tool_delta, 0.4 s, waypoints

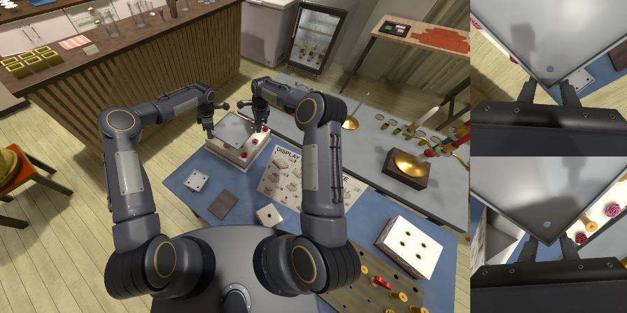R 111 623 593, 3 100 -1, -15 1 99, 36. L -124 623 556, -2 100 -1, 16 -1 -99, 38. Base. Head -2 56. Camera 828, 0 83 56, 100 0 0

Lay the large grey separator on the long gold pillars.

R498515494499501499497 L507485493501501499497 B500500500
